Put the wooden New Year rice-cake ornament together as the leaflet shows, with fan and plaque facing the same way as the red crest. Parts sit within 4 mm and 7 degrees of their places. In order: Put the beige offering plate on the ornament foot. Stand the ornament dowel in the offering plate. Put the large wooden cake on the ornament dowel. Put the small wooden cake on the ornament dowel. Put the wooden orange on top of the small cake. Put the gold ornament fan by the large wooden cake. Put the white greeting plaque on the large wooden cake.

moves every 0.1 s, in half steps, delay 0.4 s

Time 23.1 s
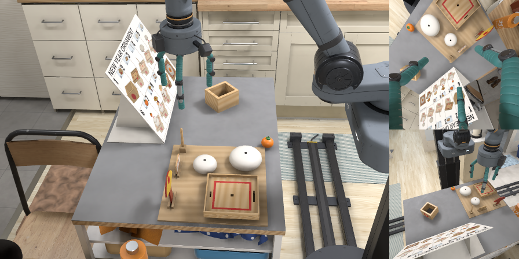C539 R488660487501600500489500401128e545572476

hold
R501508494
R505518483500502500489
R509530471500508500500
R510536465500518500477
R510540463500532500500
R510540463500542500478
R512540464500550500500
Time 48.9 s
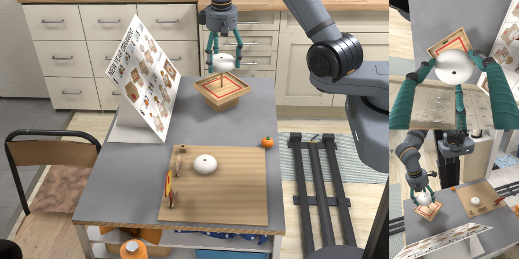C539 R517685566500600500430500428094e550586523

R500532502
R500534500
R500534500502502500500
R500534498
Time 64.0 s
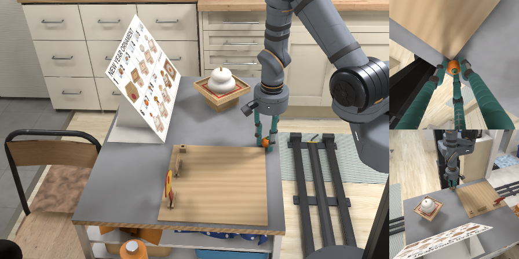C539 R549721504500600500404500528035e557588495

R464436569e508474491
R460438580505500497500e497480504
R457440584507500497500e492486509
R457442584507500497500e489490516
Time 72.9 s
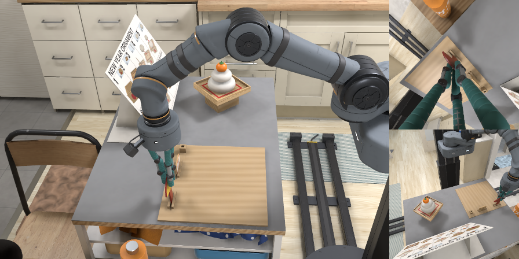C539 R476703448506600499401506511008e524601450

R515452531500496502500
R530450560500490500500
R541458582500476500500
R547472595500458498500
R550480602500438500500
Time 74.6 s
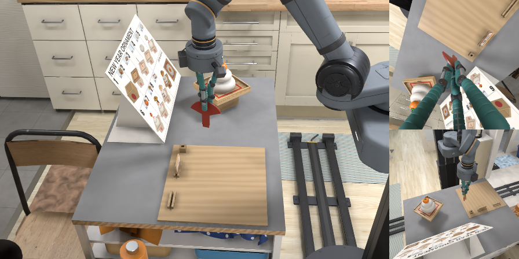C539 R503683509500600502472502404008e546575484

R548492599500448498500e522506563
R545500595500470498500e516512560
R539510582500486500500e513514555
R525520553
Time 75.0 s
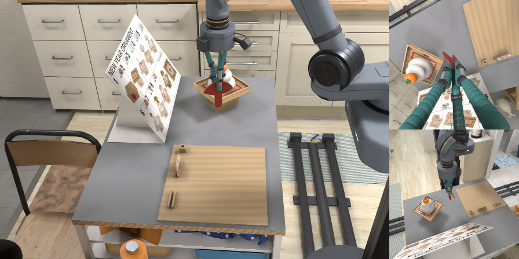C539 R515680534499600501537501407008e554573503

R512526524
R503518507
hold
hold
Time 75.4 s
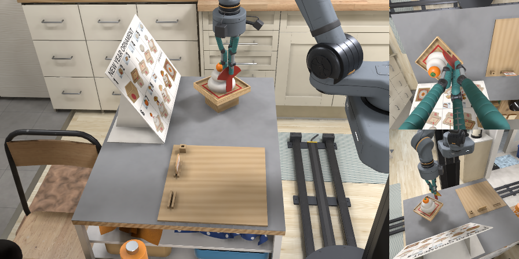C539 R524681553500600499555500416008e556576514

hold
hold
R502504500
R502510500
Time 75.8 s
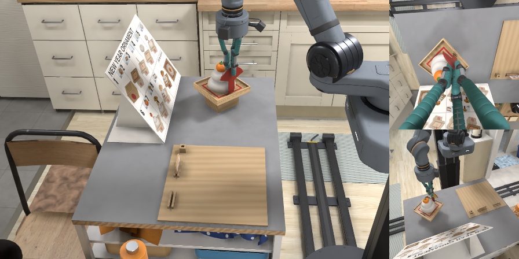C539 R524684554500600500555500416008e556577515

R502510500
R502508500
R500508500
R500506500
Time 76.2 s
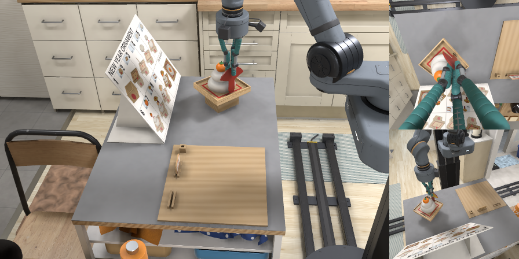C539 R525684554500600500555500416008e556577515

R500506500
R500508500
R500508500
R500508500
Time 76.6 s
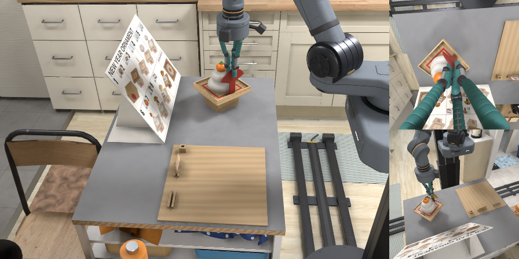C539 R525686554500600500555500416008e555577516

hold
R500502500
R500500500500498500500
hold
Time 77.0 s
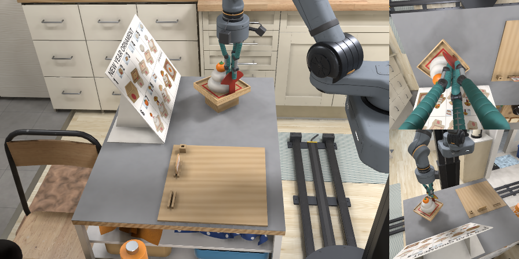C539 R525688554500600500555500416008e555578517

hold
R500500500500500500513
hold
hold
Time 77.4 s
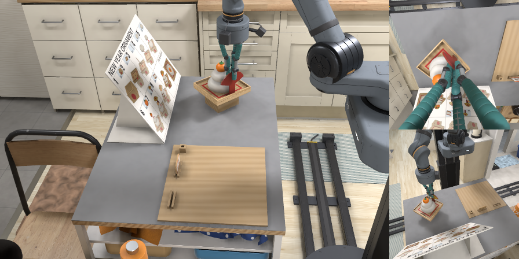C539 R525688554500600500555500417008e555578517

hold
hold
R500478500
R498450498500500500504
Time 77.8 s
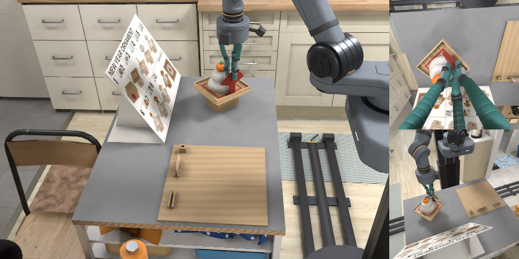C539 R525688554500600500556500417016e555578517

R486440473500498500500
R469450442500494500513
R455476419500482498500
R449506408500472498513
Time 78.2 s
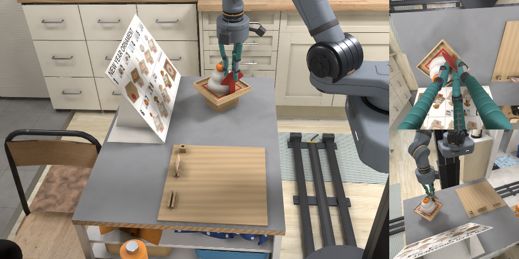C539 R525687554500600500555500417021e555578516

R447526408498466500500
R448534410498464500515
R452536413500462500500
R452538411500462500514
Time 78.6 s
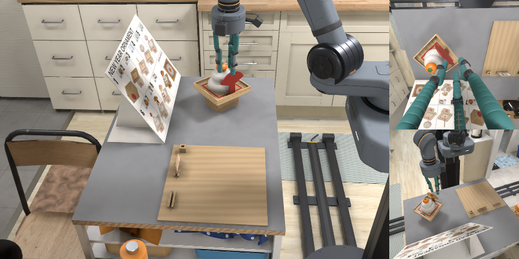C539 R519677544500600501561501420034e556573506

R450538410500462502500
R450538412500462500514
R452538415500462500500
R450538412498462502516
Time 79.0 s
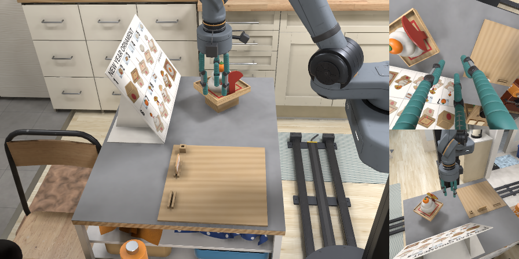C539 R509684524500600501579500439053e548574497

R450542410498464502500
R450544412500468502500
R453546419500478502500
R457546428500488502500
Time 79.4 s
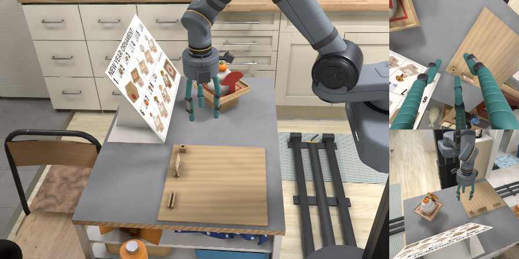C539 R499692505501600501593500464070e539578488

R472542451
R486536475
R495522493
hold
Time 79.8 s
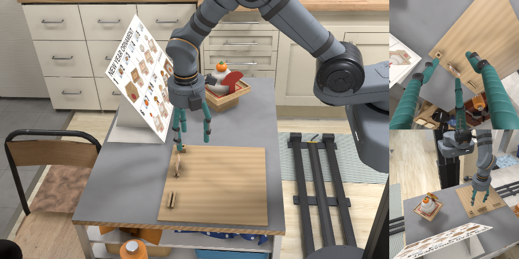C539 R489702486500600500599500487080e530585478

hold
hold
hold
hold
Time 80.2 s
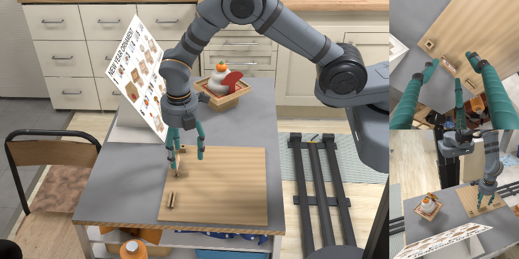C539 R485709479500600500599500489080e525591473

hold
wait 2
R500514500500498500500
R500528502500498500494
R498532502
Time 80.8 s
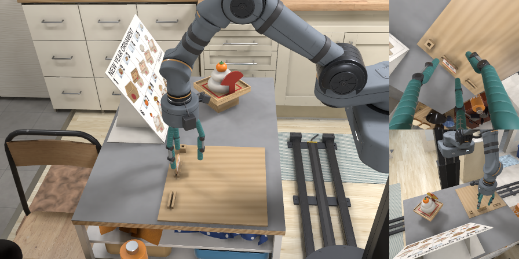C539 R485709479500600500599500488080e525591474

R500528500
R500516498
hold
R500500500
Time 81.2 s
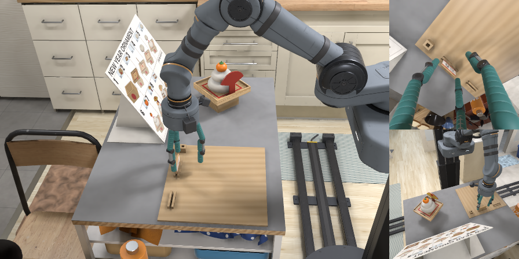C539 R485714479500600500599500489076e523594474

R500500500500500500488
hold
hold
hold
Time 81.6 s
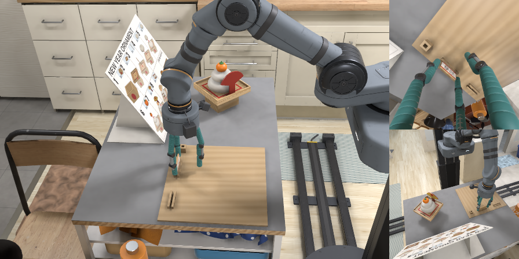C539 R485716479500600500599500489074e522595474

hold
hold
R500484500500500500507
R501464504
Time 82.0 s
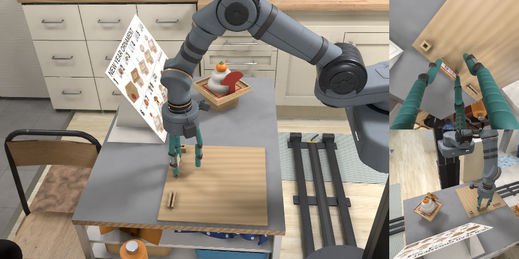C539 R485716479500600500599500489065e522595474

R506446525500504500500
R512440549500510500500
R518440572498528498500
R520448585498548498500e531476542
R519458582500564500500
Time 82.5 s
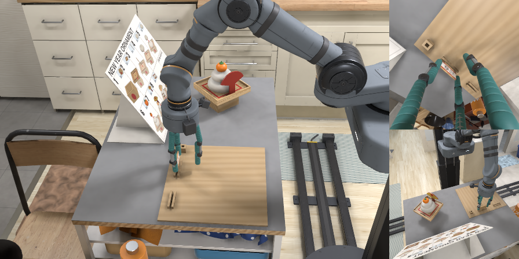C539 R485711480500600500599500489065e525590475

R516464572500572500500
R515470565500578498500
R514472563500580498500
R514474561500580500500
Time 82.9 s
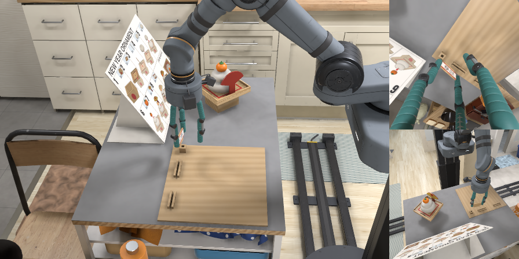C539 R488698496499600499593500463065e532584484

R514474561500578500500
R514474561500578500500
R514474561500580500500
R514474561500580500500
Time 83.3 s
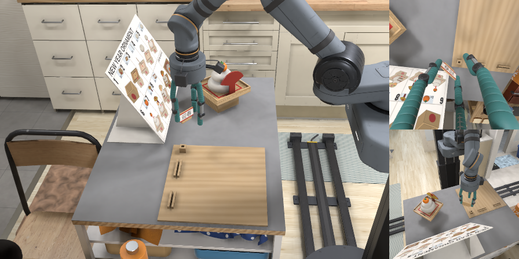C539 R491693508500600500563500423065e535583489

R514474561500578500500
R514474561500580500500
R512474561500580500500
R514474563500580500500
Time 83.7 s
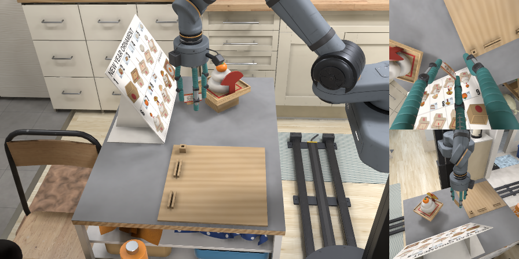C539 R494686523500600500502500400065e539582497

R514474561500578500500
R514474561500578500500
R512474561500578500500
R514474561500580500500
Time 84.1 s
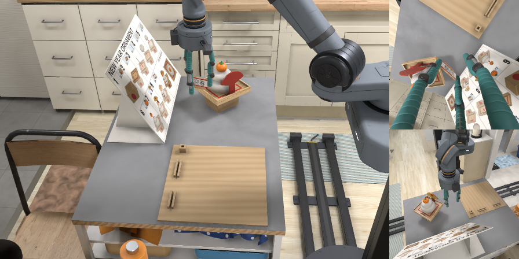C539 R496680536500600500445500417065e541583504

R514476561500578500500
R514478563500578500500
R514482563500578500500
R513488565500580500500
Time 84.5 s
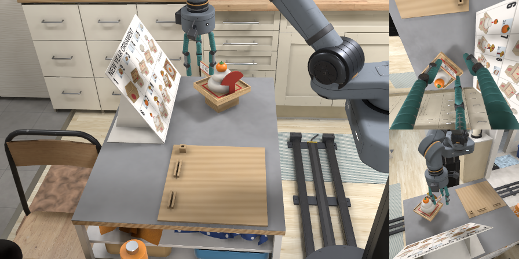C539 R499675548500600500411500455065e542585510

R515498567500580500500
R513514567502578500500e498546548
R513534567502574500500
R513562557500566500500
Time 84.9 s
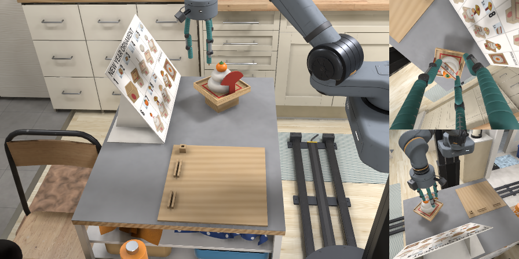C539 R502670563500600500402501521065e543591522

R510584548500552502500
R505592531502532502500
R501584516504514501500
R497564504
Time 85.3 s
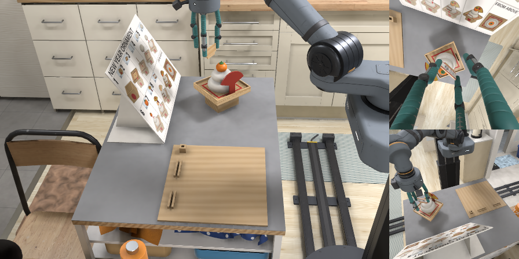C539 R505673575501600500425501566065e543599531

R498542500
R500522500
hold
hold
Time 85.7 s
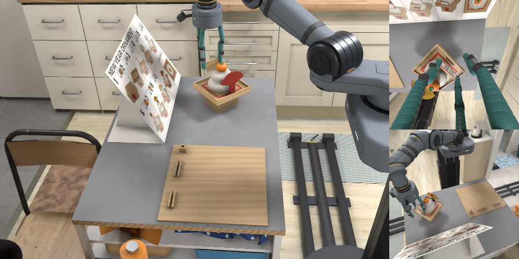C539 R506693583501600499446501584065e541612537

hold
R500502498
R500506498
R501510496
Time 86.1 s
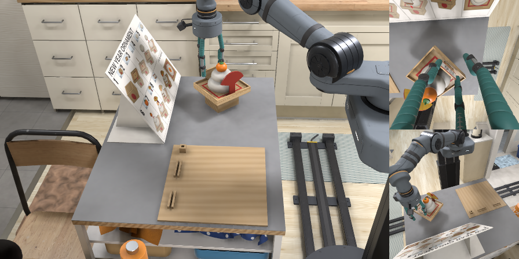C539 R506697583500600500445500584065e541613536

R499510496
R498508498
R500506500
R500506502
R500508500
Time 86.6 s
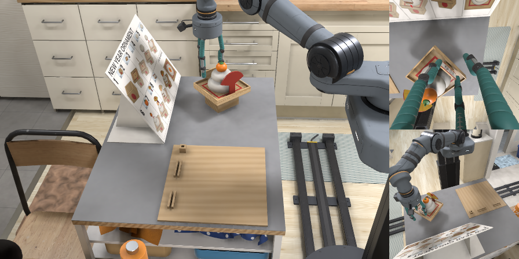C539 R506699582500600500445500584065e541614536

R500508500
R500508500
R500508500
hold
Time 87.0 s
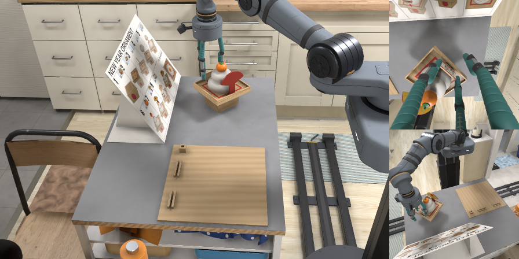C539 R506700582500600500445500584065e541615536

hold
R500500500500500500511
hold
hold
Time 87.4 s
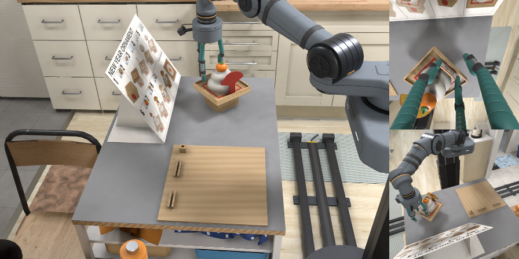C539 R506702582500600500445500583065e541616536

hold
hold
R500488502
R500472500500500500507
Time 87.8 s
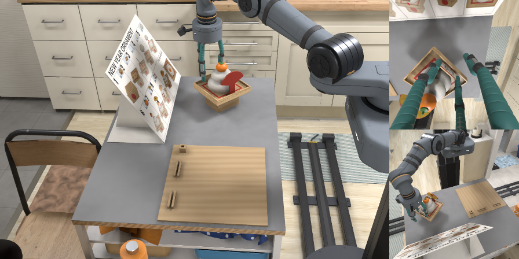C539 R506702582500600500445500583069e541616536

R502448500
R500428498500500500516
R500414498
R502412498498500500520
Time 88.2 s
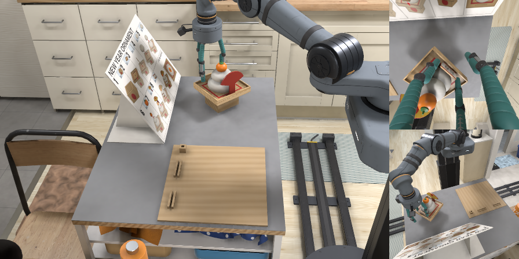C539 R506701582500600500445500583076e541615536

R500412500
R500412500498500500510
R502426498
R502446498
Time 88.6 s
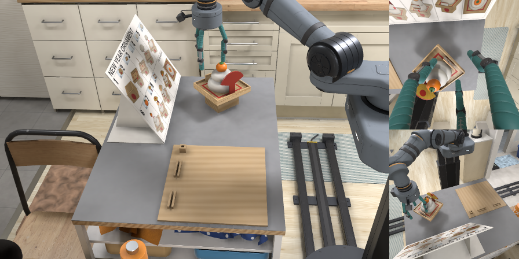C539 R506684582500600501445500583098e543605535

R500470500
R500490500
R500500500
hold
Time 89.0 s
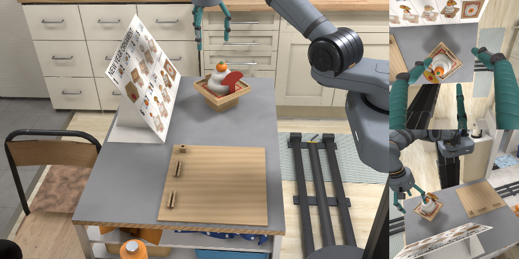C539 R506668582500600500445500583112e544600537

hold
hold
hold
hold
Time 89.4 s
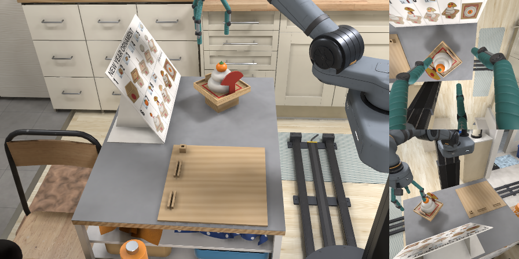C539 R506664582500600500445500583112e545599539

hold
hold
hold
hold
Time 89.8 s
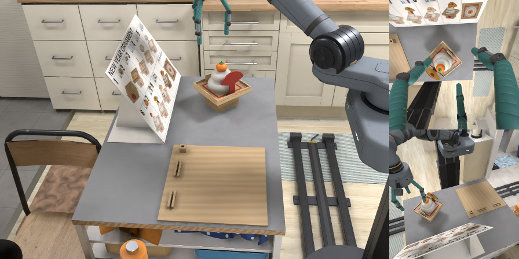C539 R506664582500600500445501583112e545599539

hold
hold
hold
hold
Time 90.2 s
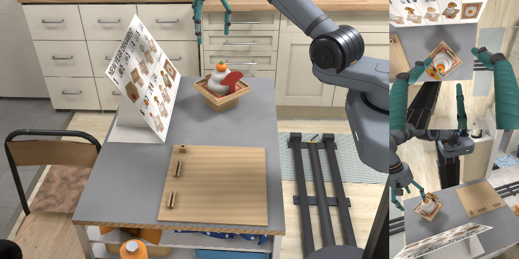C539 R506664582500600500445501583112e545599539

done
